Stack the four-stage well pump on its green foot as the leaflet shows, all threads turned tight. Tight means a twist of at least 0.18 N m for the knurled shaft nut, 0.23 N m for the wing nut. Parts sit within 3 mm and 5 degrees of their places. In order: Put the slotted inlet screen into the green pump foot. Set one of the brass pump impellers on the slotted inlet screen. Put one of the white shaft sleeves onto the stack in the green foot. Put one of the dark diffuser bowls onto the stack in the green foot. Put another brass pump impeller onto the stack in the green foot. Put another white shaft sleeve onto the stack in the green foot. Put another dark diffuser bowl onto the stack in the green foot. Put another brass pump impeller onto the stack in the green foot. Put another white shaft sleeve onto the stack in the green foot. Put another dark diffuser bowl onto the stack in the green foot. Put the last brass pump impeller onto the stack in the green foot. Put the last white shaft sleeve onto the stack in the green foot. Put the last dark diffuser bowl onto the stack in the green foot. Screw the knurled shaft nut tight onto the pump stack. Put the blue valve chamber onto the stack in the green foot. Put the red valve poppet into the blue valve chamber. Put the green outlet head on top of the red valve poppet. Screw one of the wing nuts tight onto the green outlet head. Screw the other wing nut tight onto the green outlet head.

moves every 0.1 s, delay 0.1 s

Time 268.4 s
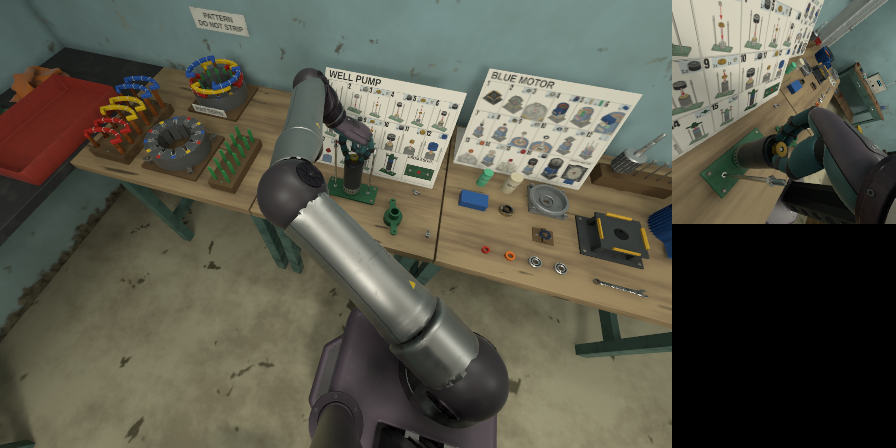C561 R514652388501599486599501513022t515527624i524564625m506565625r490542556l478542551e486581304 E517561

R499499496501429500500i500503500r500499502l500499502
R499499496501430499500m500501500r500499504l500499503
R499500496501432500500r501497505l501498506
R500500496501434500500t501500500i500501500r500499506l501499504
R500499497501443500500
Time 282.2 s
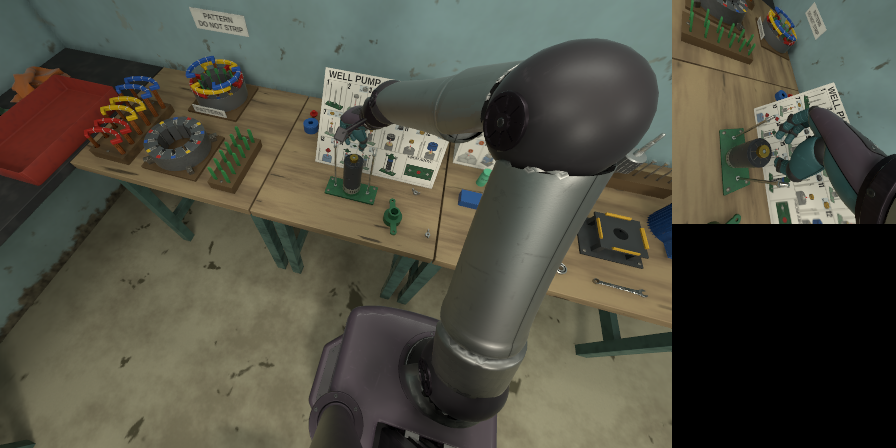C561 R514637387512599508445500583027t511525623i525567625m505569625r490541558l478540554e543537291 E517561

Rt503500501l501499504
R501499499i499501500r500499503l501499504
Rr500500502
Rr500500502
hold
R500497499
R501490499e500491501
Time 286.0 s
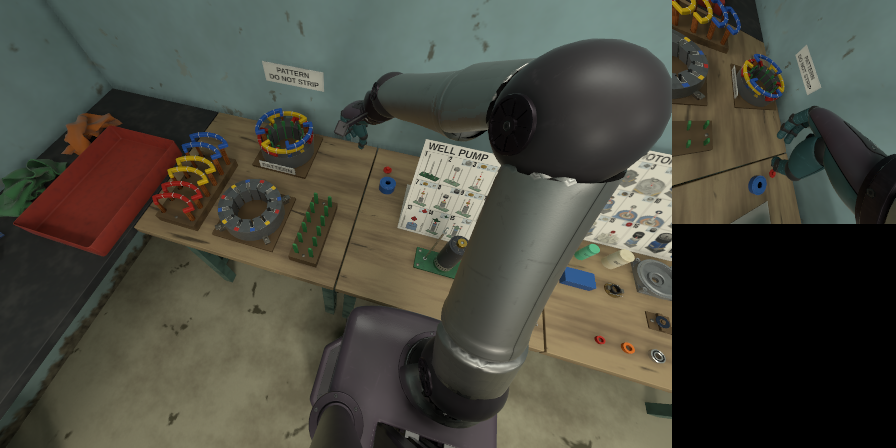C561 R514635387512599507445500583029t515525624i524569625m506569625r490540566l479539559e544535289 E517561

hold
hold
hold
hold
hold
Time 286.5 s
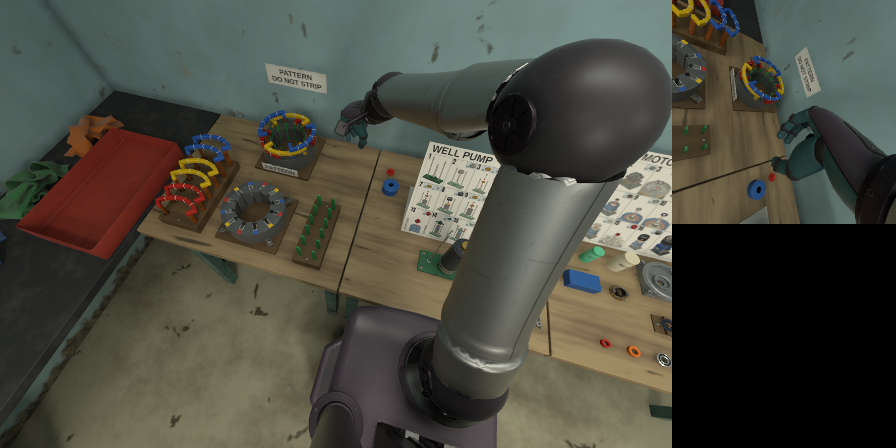C561 R514635387512599508445500583029t515525624i524569625m506569625r490540566l479539559e543536290 E517561

hold
hold
E497499
E480499
E451499
E417498
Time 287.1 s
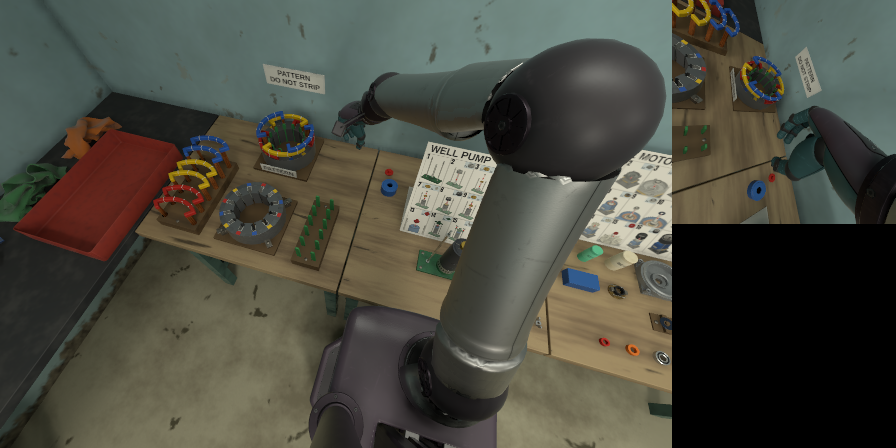C561 R511635387512599508443500582029t515525624i524569625m506569625r490540566l479539559e542536290 E516561

E389498
E374497
E375497
E393498
E425499
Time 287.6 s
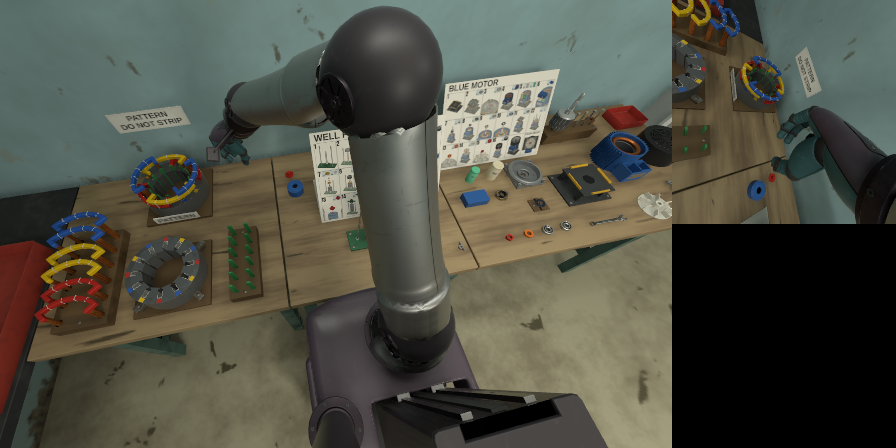C561 R438635374507599512411500546029t515525624i524569625m506569625r490540566l479539559e510536303 E488560

hold
hold
hold
hold
hold
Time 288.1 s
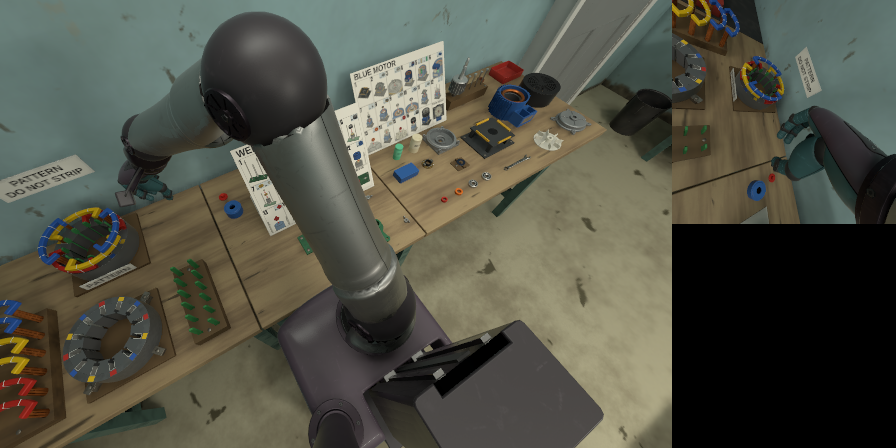C560 R395636346502599514401500516029t515525624i524569625m506569625r490540566l479539559e487536302 E469560

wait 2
Rt500499500i500502501
Rt500491502i499511503m499492496
Rt500478502i496524502m499479478
Rt500469499i494529498m499478463
Rt500472497i494524496m499487460
Rm501495472
Ri497506498
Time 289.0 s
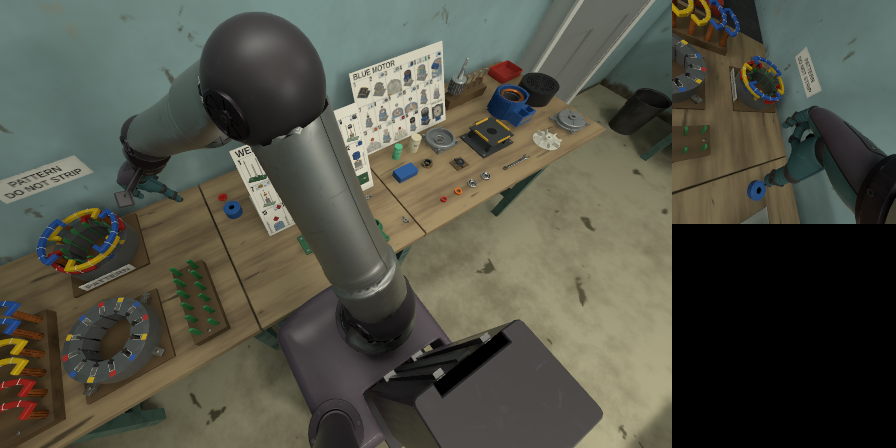C560 R395636346502599514401500515062t515495625i519600625m505545588r490540566l479539559e487536302 E469560

Rm501499495
hold
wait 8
R502500499
hold
hold
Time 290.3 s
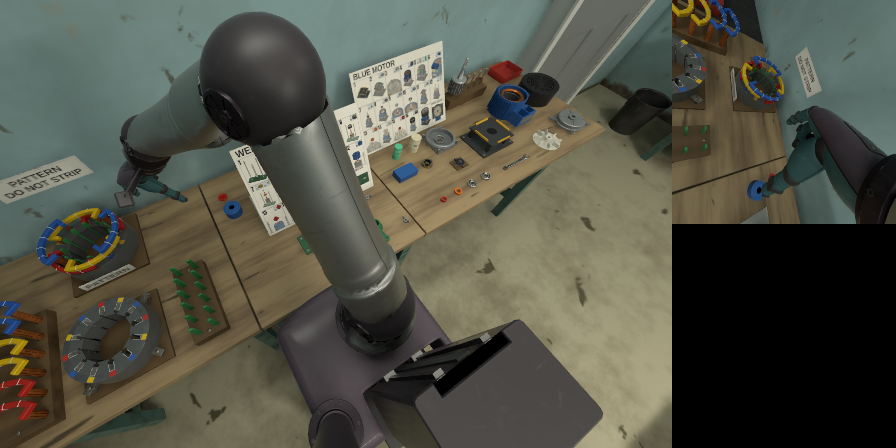C560 R395636346502599514401500515072t515488623i516606624m506544575r490540566l479539559e487536302 E469560

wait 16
R506505509501504500500t500514502i499484502
R510513519502508500500t500517502i499483502
R514526528502512500500i500486501
R516536532503514500500t501507501i501493501m500500499
R517544534503515500500t500500499i500499500
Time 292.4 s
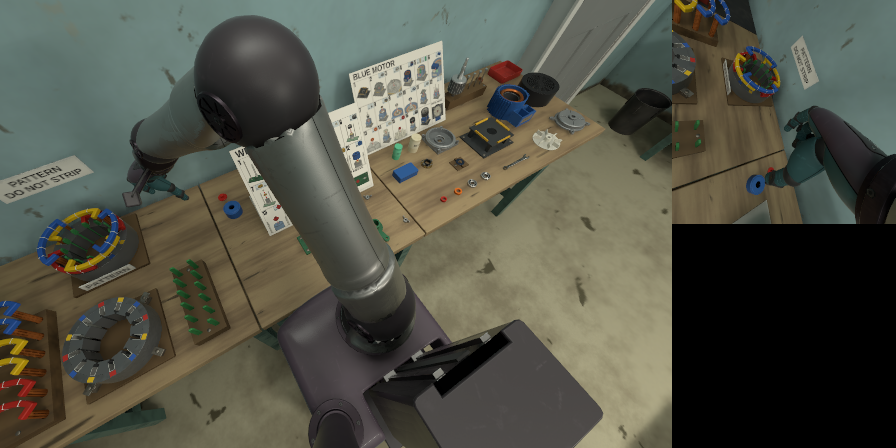C560 R397640351504599515403500523048t515503625i515589625m506544575r490540566l479539559e485537303 E469560

R518546534503515499500t500506500i500492500
R518547533503515499500t501519499i501480498m500500497r500501498l500501498
R517546534503515499500t500503500i500497500m500499500r500501500l500501500
R517547533503514499500t500494499i500509500r500500501l500500501
R516547533503514499500m500500502
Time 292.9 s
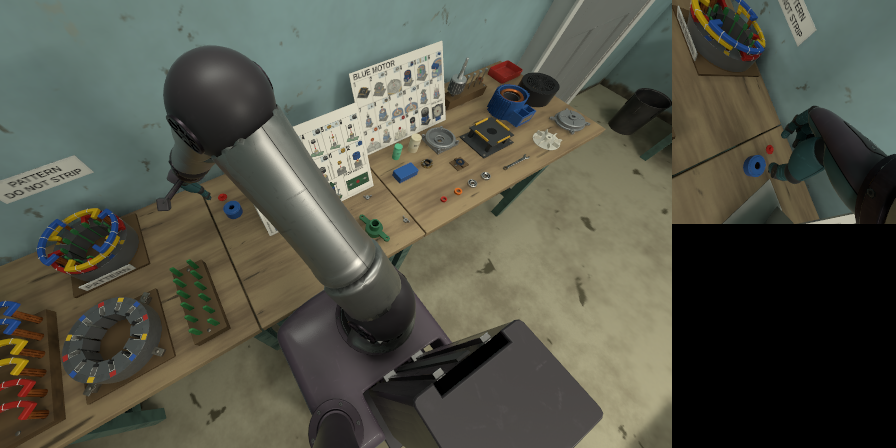C560 R405660366509598517411500545027t516517625i516574625m506544572r490541564l479539558e473546307 E469560

R515549530503513499500
R513549526503511499500t500498500
R511547520502509499500
R508542514501506499500
R505533507501504500500
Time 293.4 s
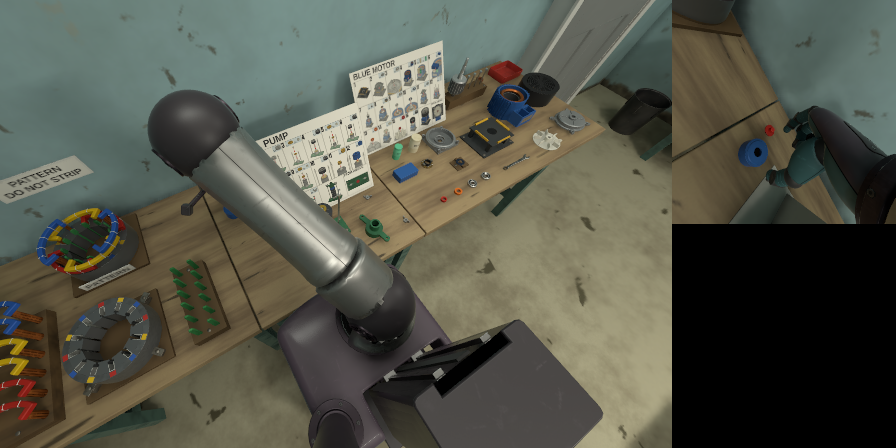C560 R411682379514597518421500561045t515505624i515588626m506544574r490540566l479539560e459561313 E469560

R503524503501502500500
R502513501
hold
R501501500
hold
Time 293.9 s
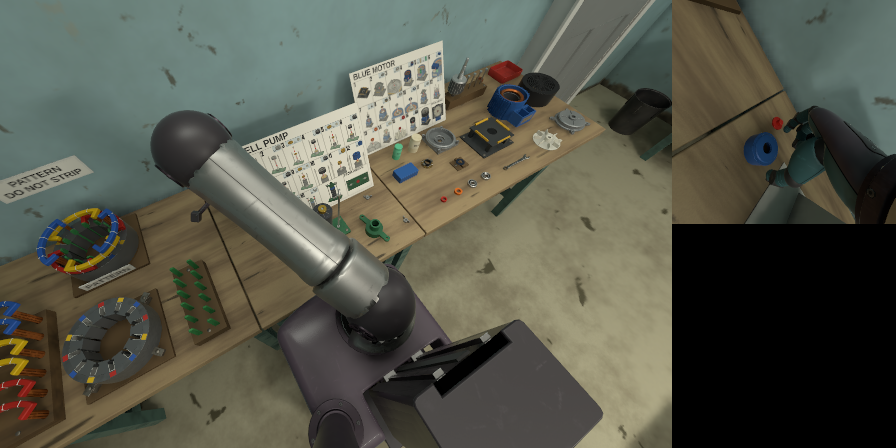C560 R412692381515597519423500563045t515505624i515588626m506544574r490540566l479539560e455568316 E469560

hold
hold
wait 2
R500511497
R498521495
R498526495
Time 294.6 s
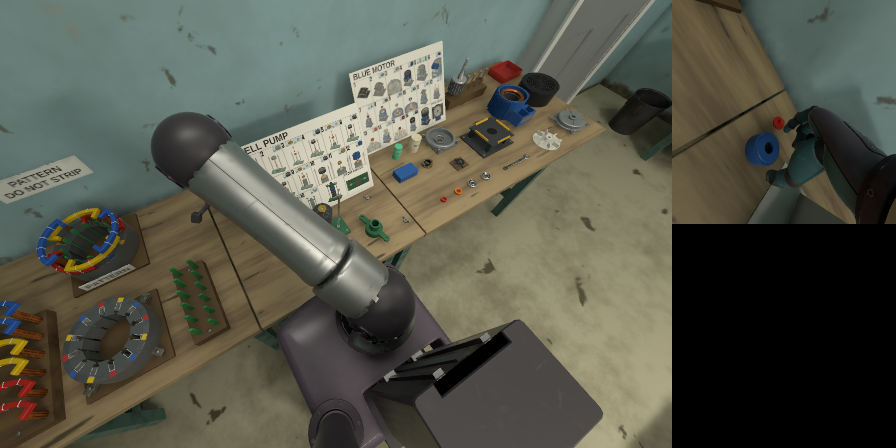C560 R412694381515597519423500563045t515505624i515588626m506544574r490540566l479539560e454569316 E469560

R499522497
R500513499
hold
hold
hold
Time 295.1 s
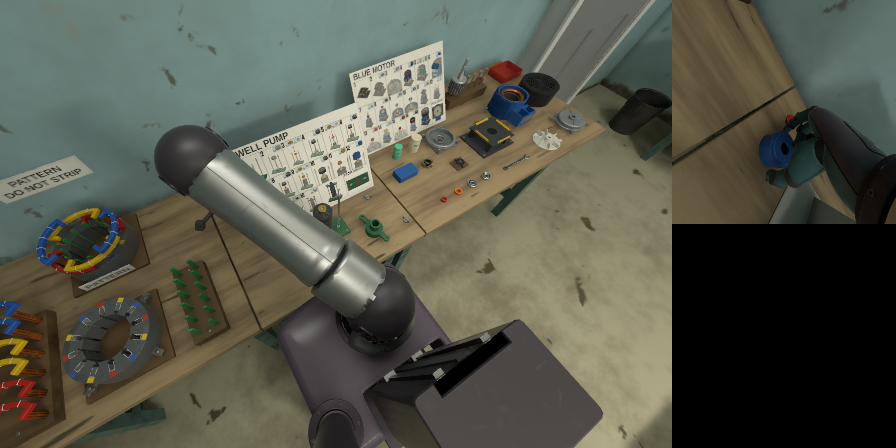C560 R411702380515597519423500563045t515505624i515588626m506544574r490540566l479539560e451575317 E469560

Rt500505500i500496500
hold
Ri500496500
Rt500504500i500496500
Rt500504500i500496500
Rt500504500i500495500
Rt500499500i500499500
Rt500506500i500493500m500500499r500500499l500500499
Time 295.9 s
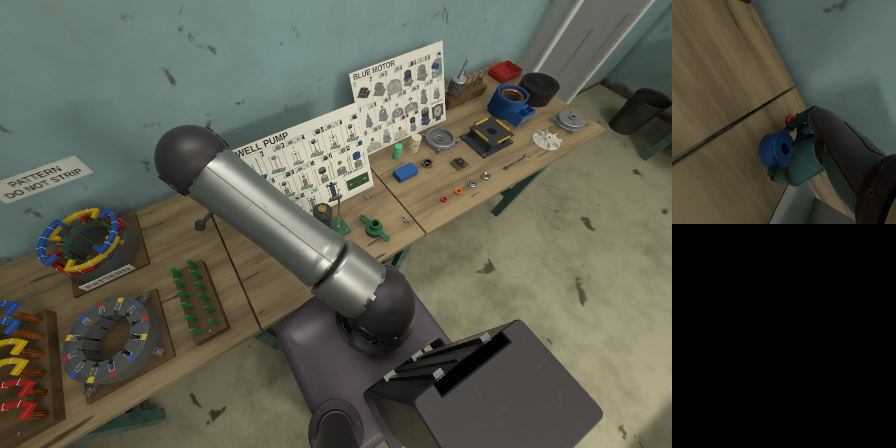C560 R411702380515597519423500563036t515511624i515581626m506544574r490540566l479539560e451575317 E469560

Rt501513499i501487499m500500497r500500497l501500497
Rt501518498i501483498
Rm500500497r500500497l501501497
Rt501519497i501482497m500500497r500500497l501500497
R501497499500499500500m500500497r500500497
R501483499500495500500m500500497r500500497l500500498
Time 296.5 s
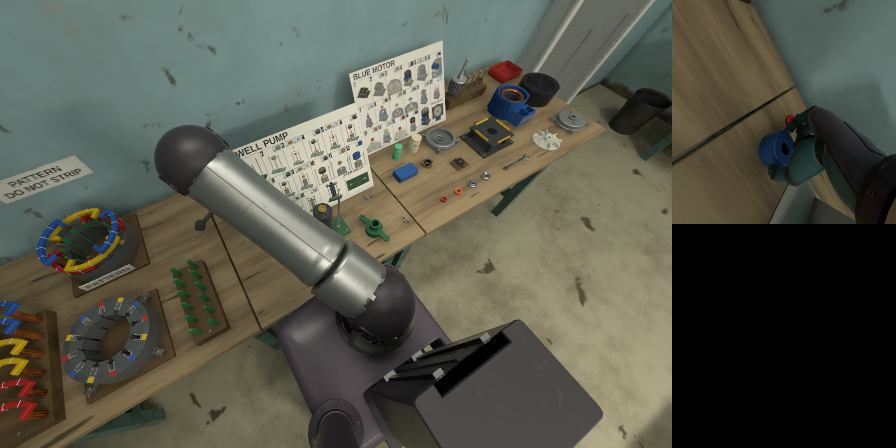C560 R411702380515597519423500563034t515513624i515580626m506544570r490540561l479539555e451575317 E469560

R502465499500491500500m500500497r500500497l500500498
R502447500500487500500
R502437500500484500500m500500497r500501498l500501498
R502433500500483500500
R502432500500482500500
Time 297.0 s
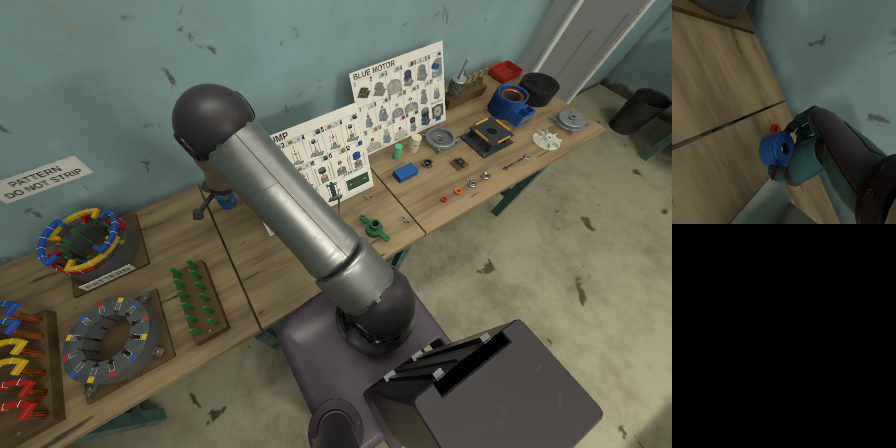C560 R411684380512597521413500550034t515513624i514580626m506544565r491540558l479540552e463563321 E469560

R503431499500482500500m500501498r499501499l500501499
R504431499499481500500
R508432498499480500500
R513435498499478500500r500501499l500501499e565482512
R519443496500477501500
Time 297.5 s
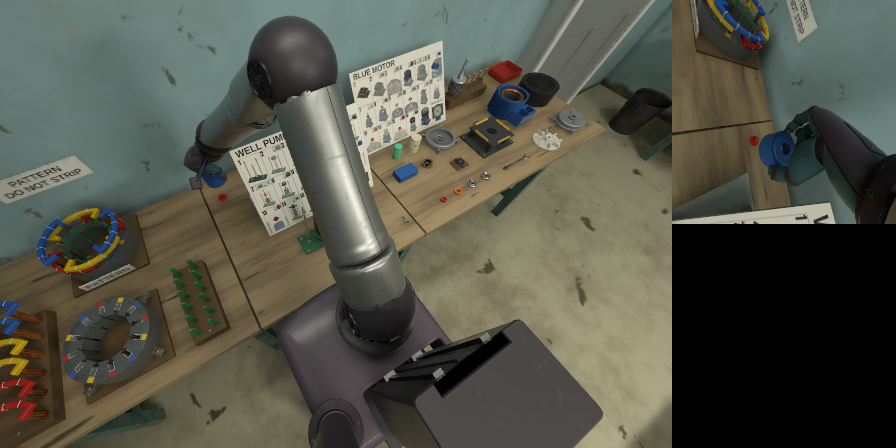C560 R412654379506597524403500523034t515513624i514580626m506545563r490541557l478541551e490547325 E469560

R523451494499477501500
R529461492499476501500
R533468491499476500500
R538477490499476500500
R542484489499477500500
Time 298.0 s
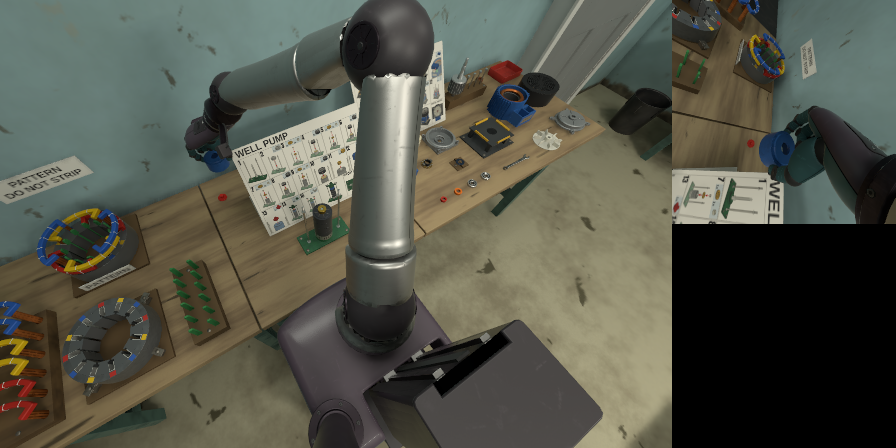C560 R423636377497597525401500487034t515513624i514580626m506545563r490542556l478542550e515543329 E469560

R546493487499477501500
R549499486499476500500
R551504486499476500500
R553507485499476500500t500518498i503482497r500501500
R554509485499477500500
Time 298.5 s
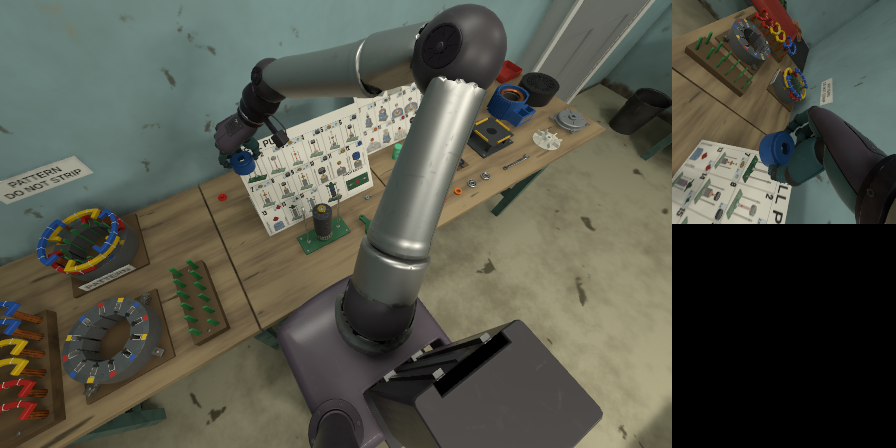C560 R443634371489597522412501453034t515513624i514580626m506545563r490542556l478542550e536546330 E469560

R554509484499477500500
R554509485499477500500
R553510485498476500500
R553512485499476500500
R553516484499476500500t502520497
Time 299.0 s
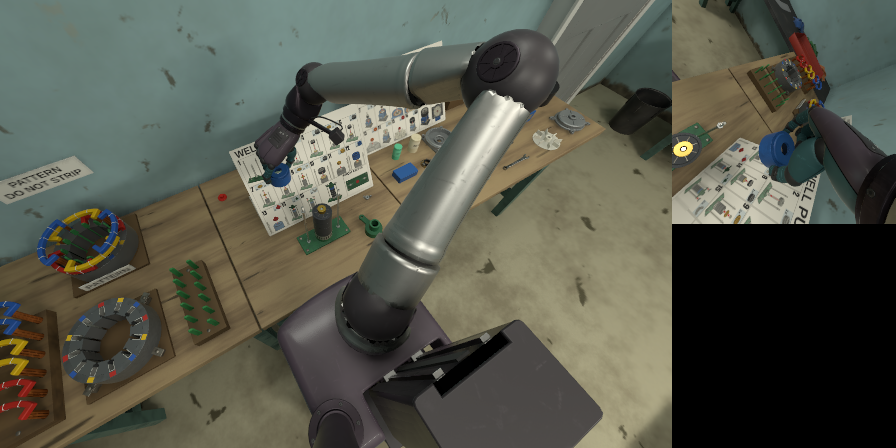C560 R466638365482597517434500425034t514512624i516579626m506545563r490543556l478542550e552551328 E469560

R553522484499477500500
R551528485499478499500
R543535487499481499500
R532538490499485499500
R519535494499491500500t503519497i500482497
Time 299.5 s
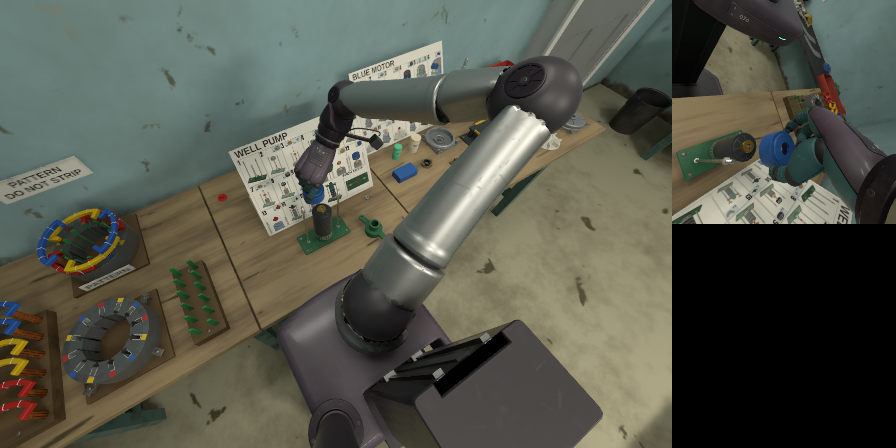C560 R488650359477597510461500408034t514513624i516579626m506545563r490543556l478542550e563558327 E469560

R510528496
R504517497
R501507498
hold
hold
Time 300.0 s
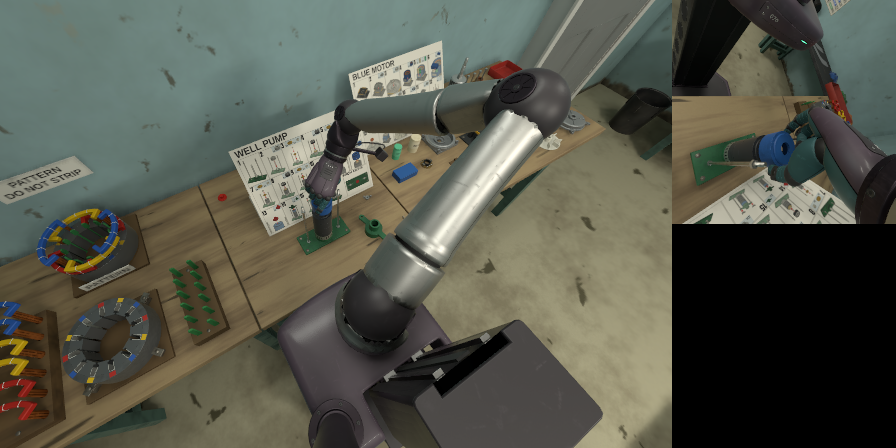C560 R491659357477597508467500406034t515513624i514579625m506545563r490543556l478542550e566564331 E469560

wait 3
R499500498
hold
hold
R500499499
hold
hold
Rt500519497
hold
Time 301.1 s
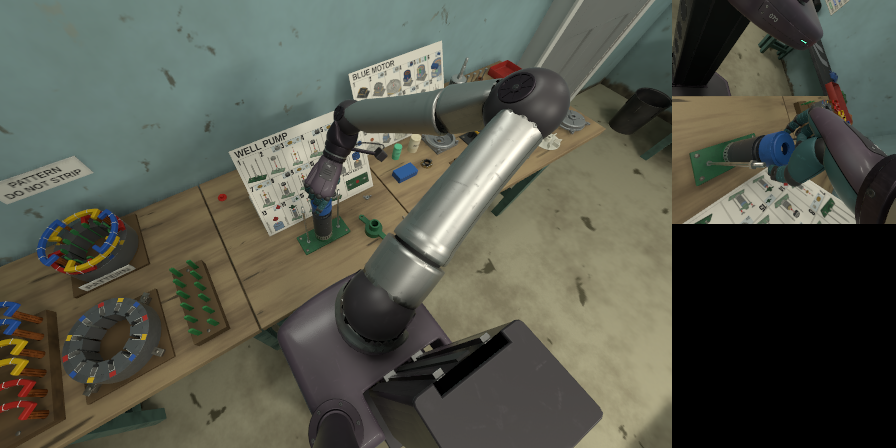C560 R491659357477597508467500406034t515513624i514579625m506545563r490543556l478542550e566564331 E469560

hold
R499505498500499500500
R499511497
R499515497
R500514498
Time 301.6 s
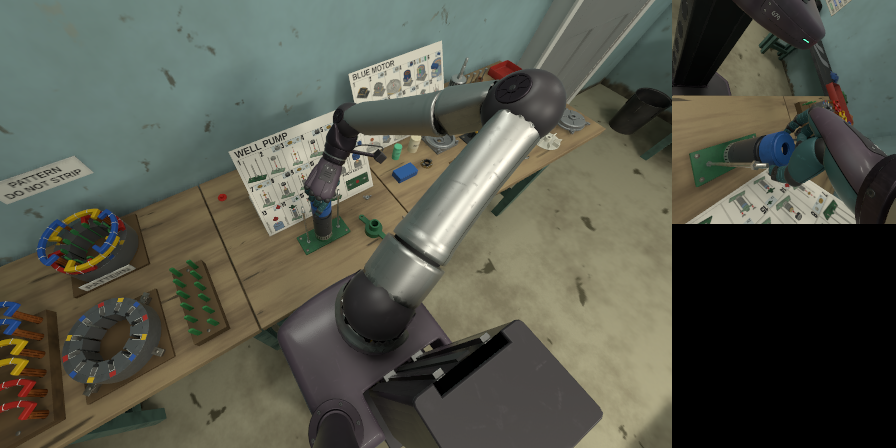C560 R491661357477597507467499405034t514513624i514579625m506545563r490543556l478542550e565565332 E469560

R500509499
R500504499501500500500
hold
hold
hold
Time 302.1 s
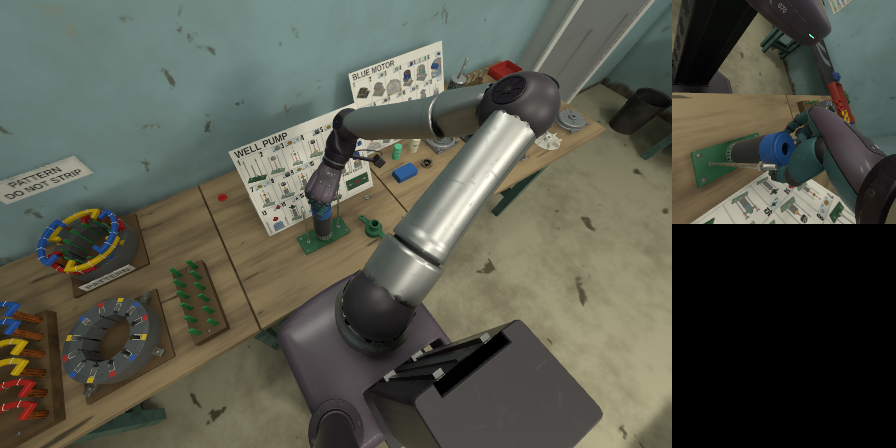C560 R491665357477597508467500405036t514511624i514580625m506545563r490543556l478542550e565566333 E469560

Rt500510499i501491499
Rt500499500i500499500
Rt500498500i500502500
Rt500496500i500504500
Rt500496500i500506500m500499503r500499502l500499501
Rt501496500m500499507r500497503l501498505
Rt501499500m500498507r500498506l500498504
Ri501500500m500500506r500499504l501498504
R500494499m500500505l500499504
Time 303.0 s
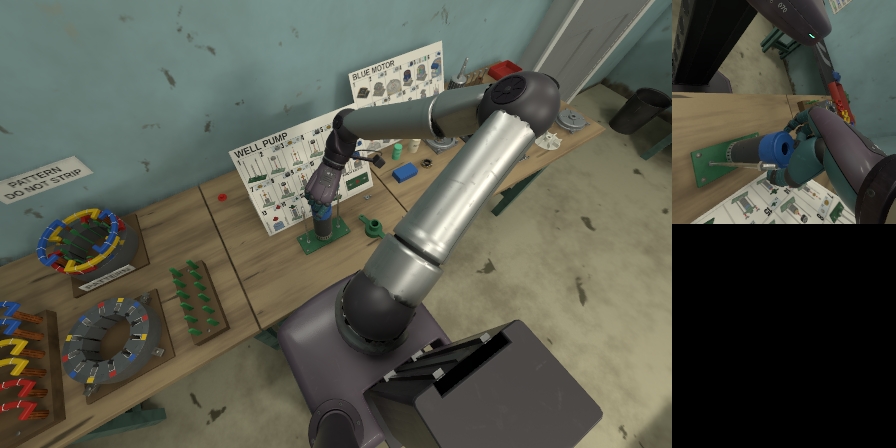C560 R491665357477597508467500405043t514507624i514586625m506543569r490540559l478540554e565566333 E469560

R500485499r500500502
R500482499r500500502l500501503
Rr500500502l501500502
R500495499r500500502
Rr500500502
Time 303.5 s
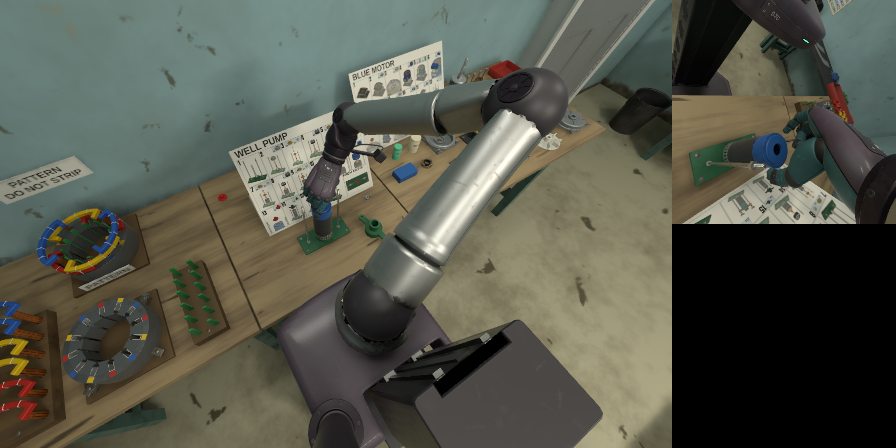C560 R491660357477597508467500405042t515507624i515586625m506543574r490540564l479539559e565564331 E469560

Rr500500502
hold
R500494499500503499500t500512500i500488500
R500484499499509499500
R500472498499515498500t500511500i500488500
R500464498499519498500t500509500i500488500
R499459497499522498500t500508500i500495500
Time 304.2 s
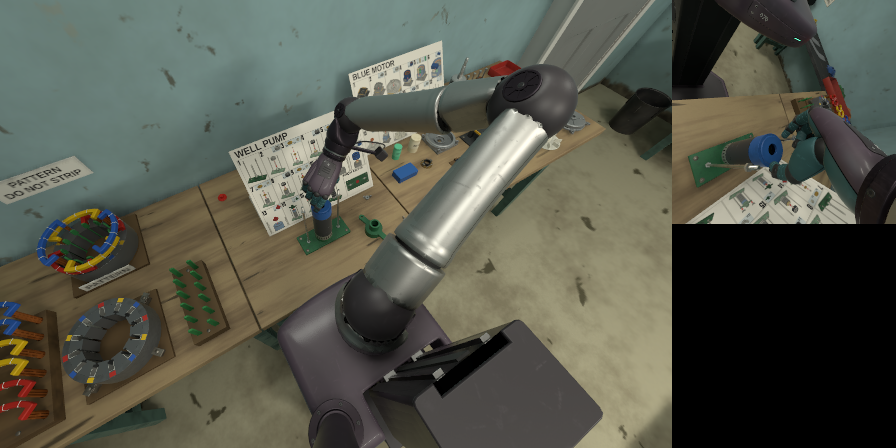C560 R491655357479597509459500409025t515518624i515574625m506543574r490540566l479539559e566560327 E469560

R499458498499523498500t500509500i500494500
R498459499499524498500t500501499i500496499
R495462500498523499500t501505499i501489498m500500499r500500498l500500499
R492466502498523499500t500501500i500498500m500500501r499500500l500501500
R488470504498523499500t501508499i501494499m500500499r500500499l500500499e481477471
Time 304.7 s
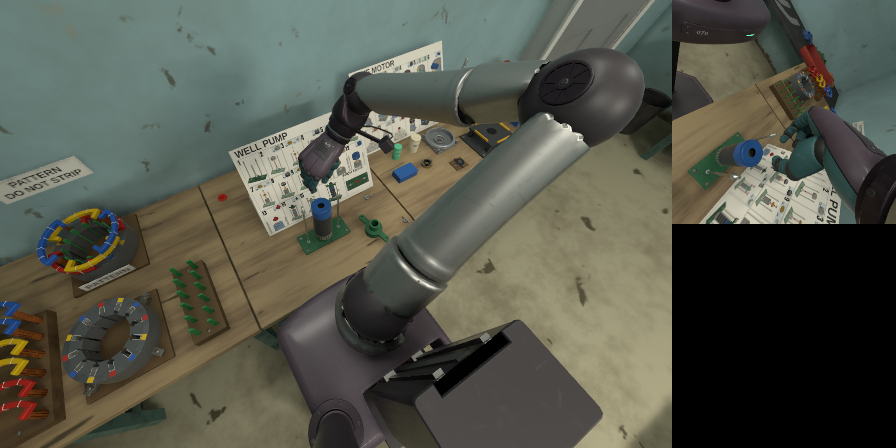C560 R490637357487598514430501428011t515527624i516563625m506543574r490540566l479539559e563547311 E469560

R484474505498523499500t500499500i499502500m500500501r500500501l500500501
R480478507498524499500t500505499i500495499m500500499r500500499l500500499
R476483509498524499500t499498501i499504501m500500501r500500501l500500501
R473488511498523499500
R469492512498523499500
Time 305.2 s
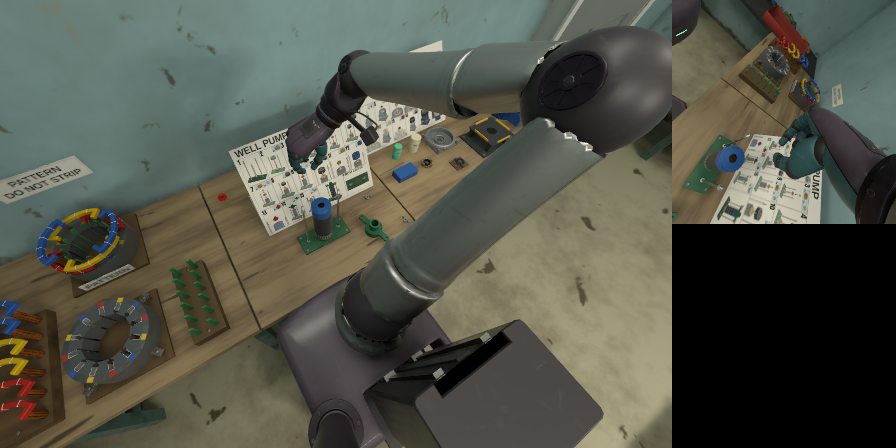C560 R483626360494599514409500458004t515532623i516559624m507543573r490540565l479539559e554538301 E469560

R465496514498523500500
R460500516498523500500i500501500
R456505518498523500500
R453508519499523500500
R451511520499524500500
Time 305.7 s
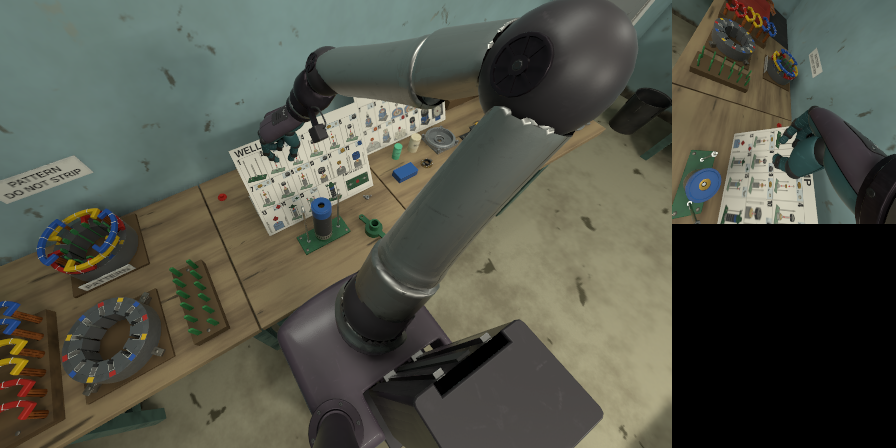C560 R467625367500599511400500492009t515529624i515564625m507543574r490540566l479539560e542534304 E469560

R450512520499524501500
R450513520499524501500
R450512521499523501500
R450512520499523501500
R450512521499523501500
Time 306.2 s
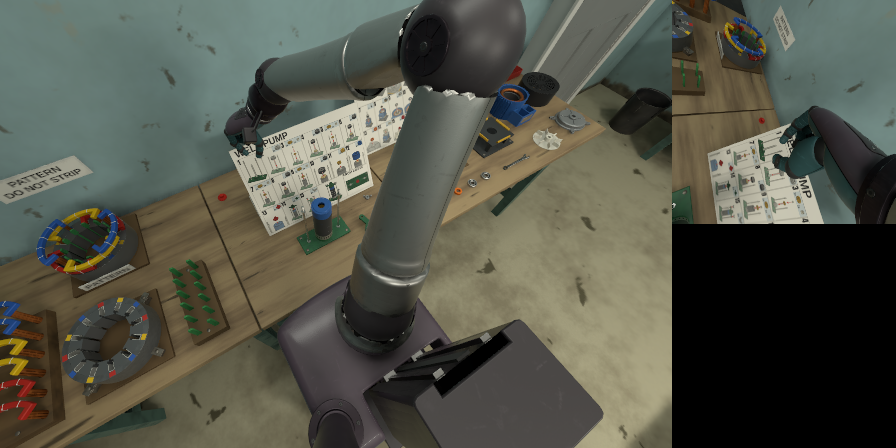C560 R445630376503600507404501528009t515529624i515564625m507543574r490540566l479539560e526534313 E469560

R450513520499524502500
R450515520499524502500
R450518520499523502500
R451524521499523501500
R452533521499523501500
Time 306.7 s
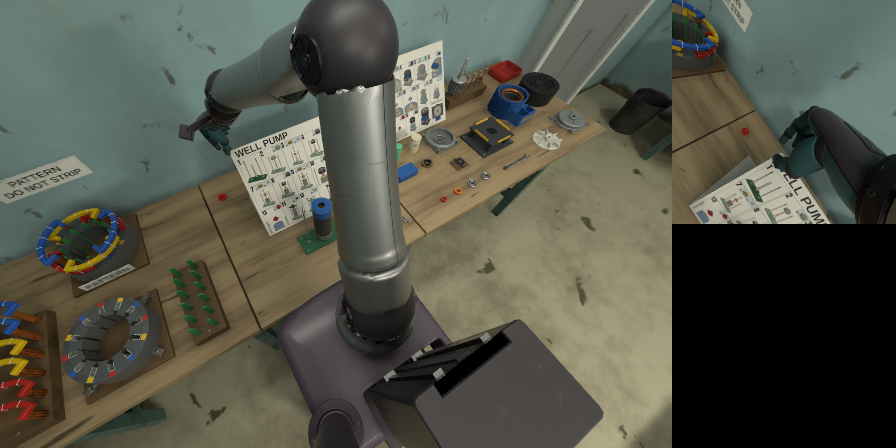C560 R423636385502600503420500561009t515529624i515564625m507543574r490540566l479539560e501538317 E469560

R456542519500521501500
R462551516500518501500
R471558512500514501500
R479563509500511501500
R487567507501508500500
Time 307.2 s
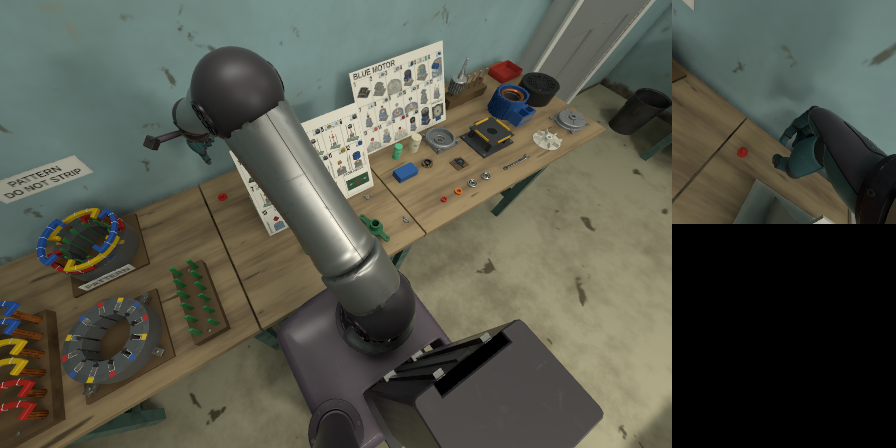C560 R404655393500600500442500581009t515529624i515564625m507543574r490540566l479539560e472553319 E469560

R493568504501505500500
R498566502
R501560501
R502549500
R501537499
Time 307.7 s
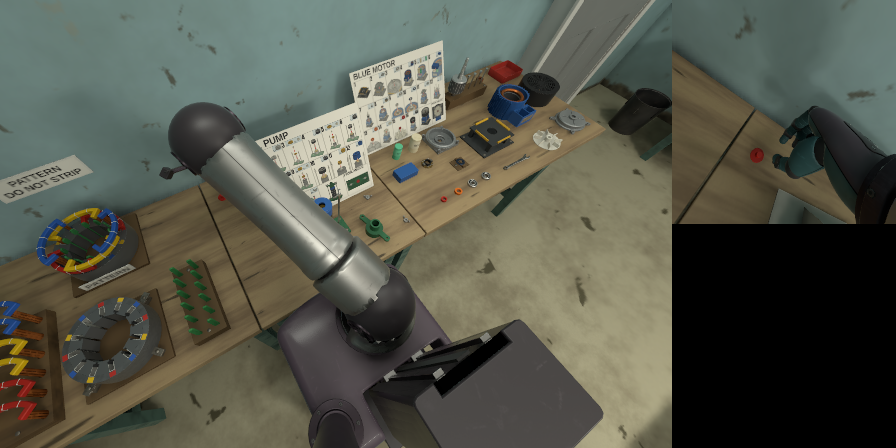C560 R400681395500600500448500586009t515529624i515564625m507543574r490540566l479539560e457571322 E469560

R501524499
hold
R502504500
hold
hold
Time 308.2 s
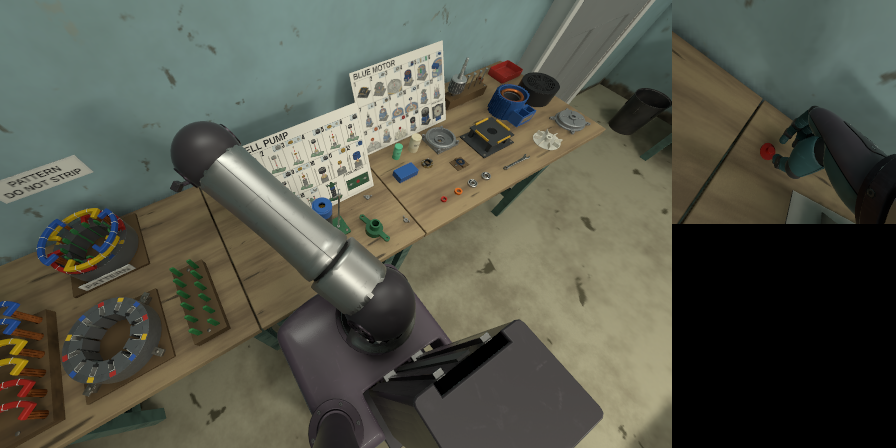C560 R400694395500600500448500586009t515529624i515564625m507543574r490540566l479539560e453579323 E469560

hold
hold
R502499500
hold
hold
R502498500
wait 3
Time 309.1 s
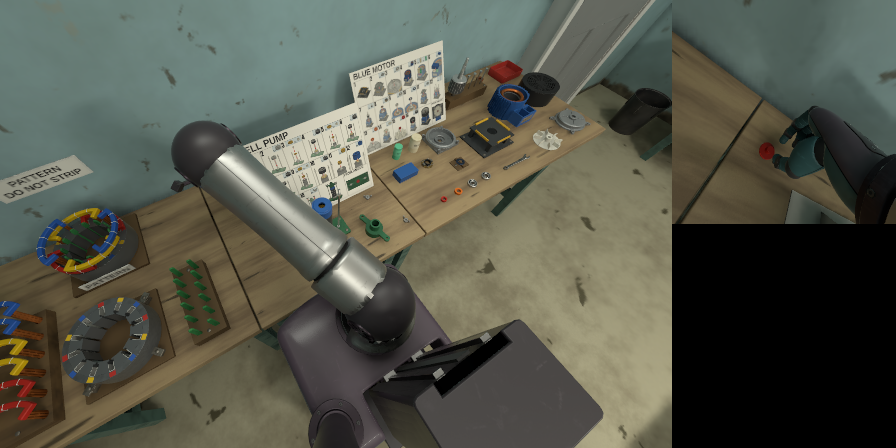C560 R400694395500600500448500586009t515529624i515564625m507543574r490540566l479539560e454579323 E469560

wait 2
R498508499
R496517498500501500500
R496521498
R498517498
R501510499
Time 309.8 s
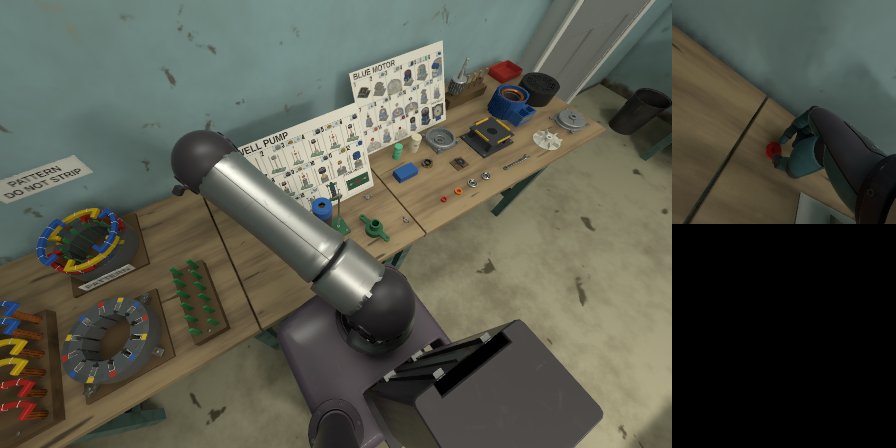C560 R399700395500600500449500586009t515529624i515564625m507543574r490540566l479539560e451583323 E469560

hold
R501500500
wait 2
Rt500505500i500496500
hold
Rt500505500i500496500
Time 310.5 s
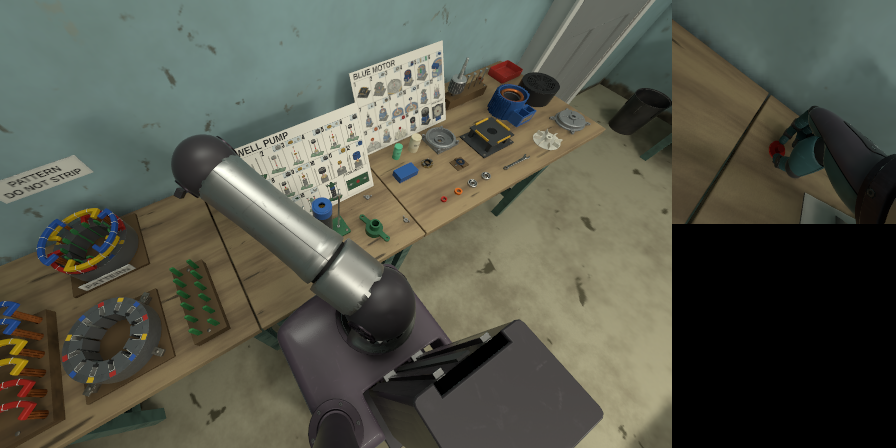C560 R399702395500600500449500586006t515532624i515562625m507543574r490540566l479539560e450585323 E469560

Rt500505500i500496500
Rt500501500i500499500
Rt501505498i501495498m500500499r500500499l500500499
Rt501507497i501493497m500500497r500500497l501500497
Rt501509497i501491497
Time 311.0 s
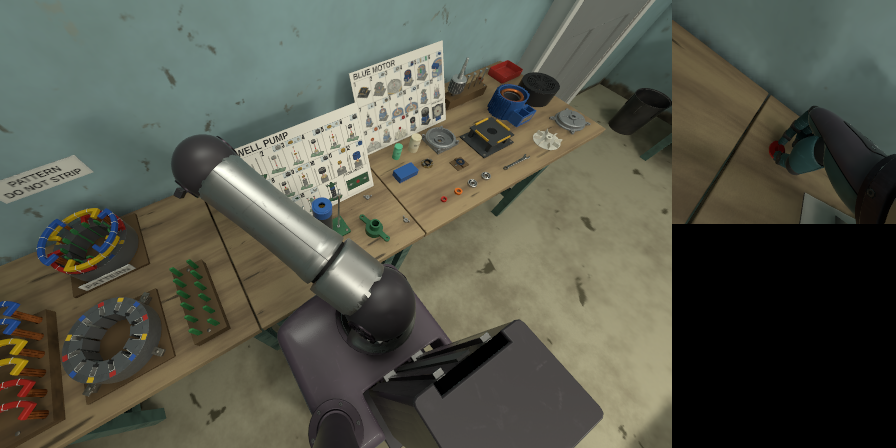C560 R399702395500600500449500586001t515535624i516559625m507543574r490540566l478539559e450585323 E469560

Rt501510498m500500497r500500497
Rt501511497i501490497m500500497r500500497l500500497
R501490500i502490497m500500497
R501475500m500500497r500500497
R501456500m500500497r500500497l501501498
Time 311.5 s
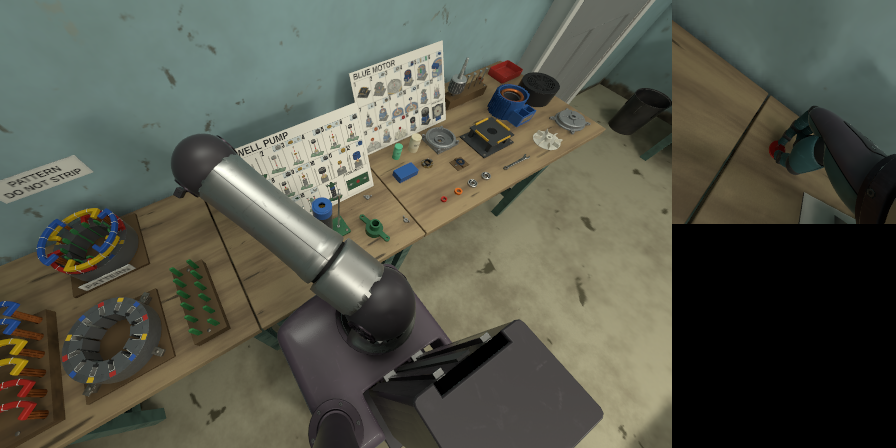C560 R399700394500600500449500586000t515536624i516559625m507544569r490540561l479539555e451585323 E469560

R501443499
R501436499m500500497r500501497l500501498
R501433499
R502433500m500500497l500501498
R503433500
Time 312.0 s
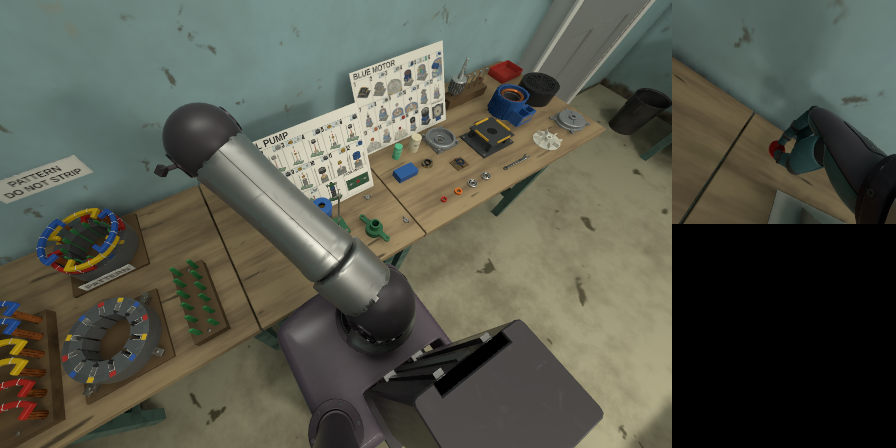C560 R398675394500600501449500586000t515536624i516559625m507544565r490541557l479540552e457568319 E469560

R506433499499498500500m500501498r499501499l500501499
R510433496499497500500
R517436493500495500500
R525439490500493500500r500502499
R533445486500490500500
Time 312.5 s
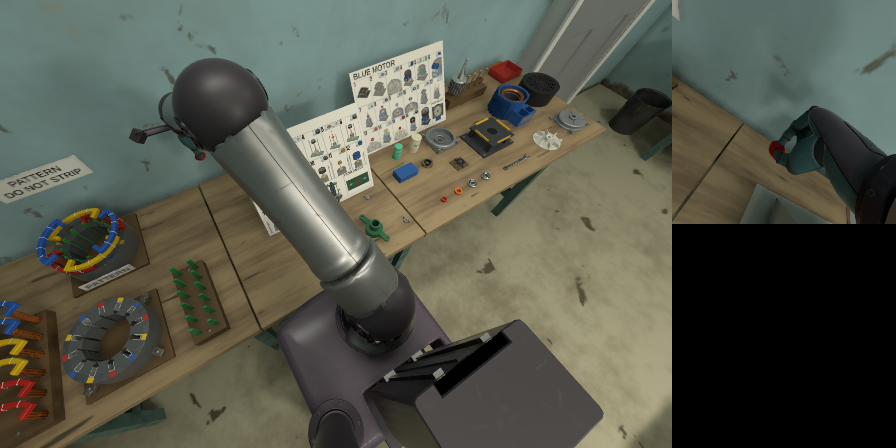C560 R402646393500600500446500584001t515536624i516559625m507545563r490542556l478542551e470552315 E469560

R542451484499488500500
R549460480499486500500
R555468478500484500500
R558477476500483500500
R561484476500482500500
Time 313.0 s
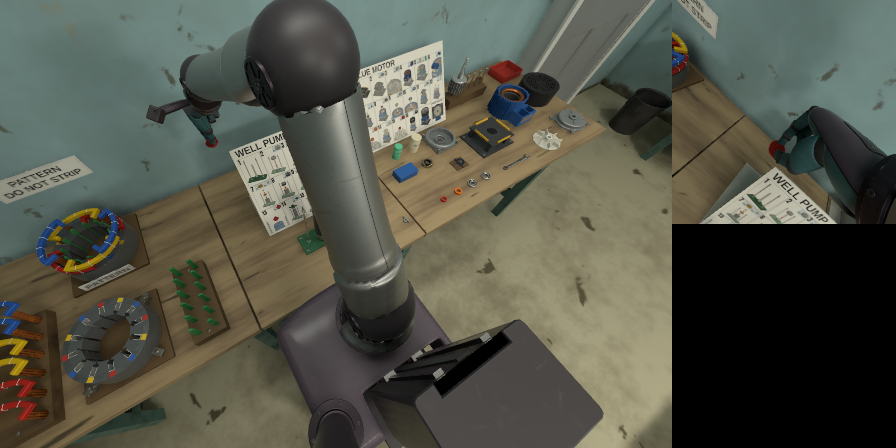C560 R422627385500600501430499571001t515536624i516559625m507545563r490543555l478542551e494536310 E469560

R562489475499481500500
R562492475499481500500
R562493475499481500500
R562494475499481500500
R562495475499481500500t502511497
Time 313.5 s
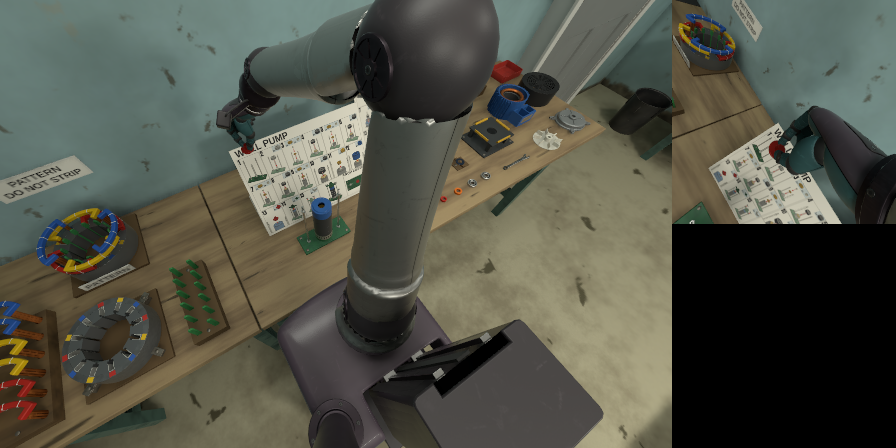C560 R446623375500600501414500551001t515536624i516559625m507545563r490543555l478542551e517530301 E469560

R562498475499480500500
R560502476499479500500
R556508477499478500500
R550514480499477500500
R543520483499477500500
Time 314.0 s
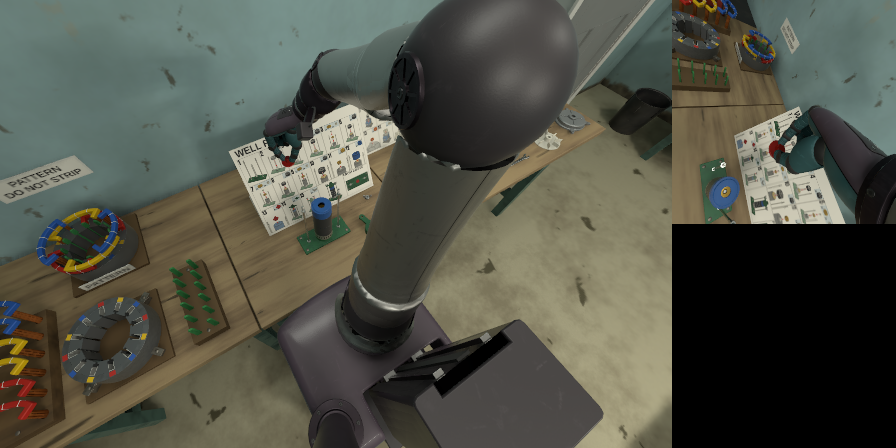C560 R474623364500600501402500519001t515536624i516559625m507545563r490543555l478542551e522527289 E469560

R536526486499477500500
R530531489499477500500
R524536491499477500500
R518540493499477500500
R512542495499478500500
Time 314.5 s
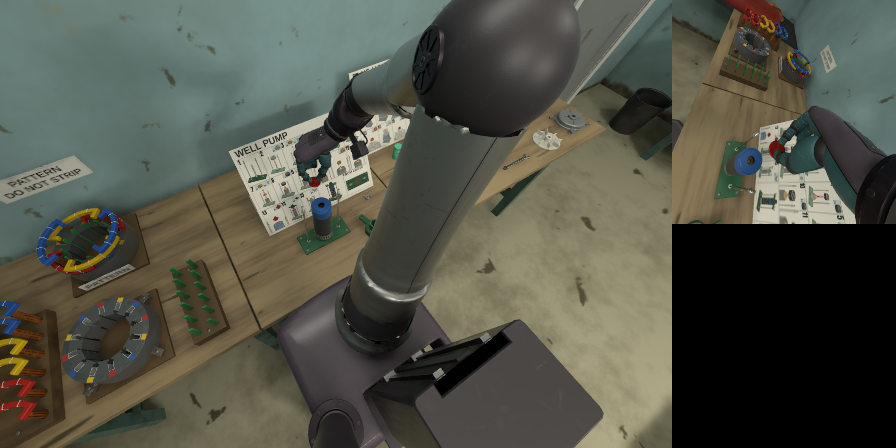C560 R488636359500600501401500484001t515536624i516559625m507545563r490543555l478542551e528529297 E469560

R507541497500480500500
R503535498500484500500
R501528498500488500500
R501518499500492500500
R501509499
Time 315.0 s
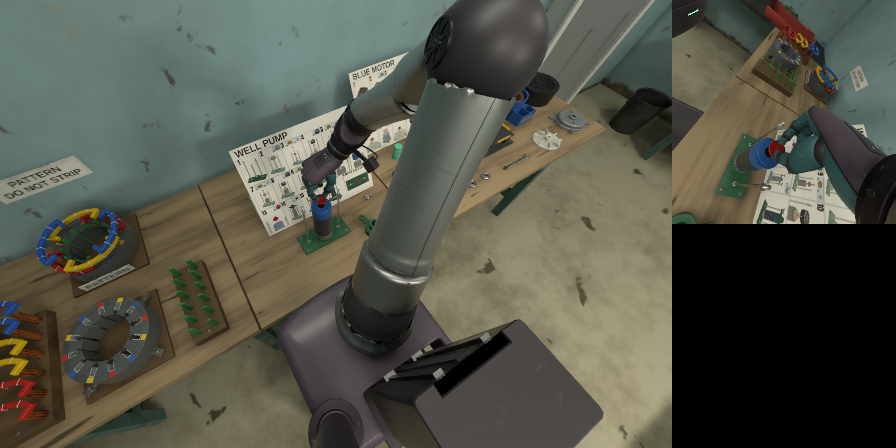C560 R491652357500600500409500459001t515536624i516559625m507545563r490543555l478542551e535536314 E469560

hold
hold
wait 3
R499500498
hold
hold
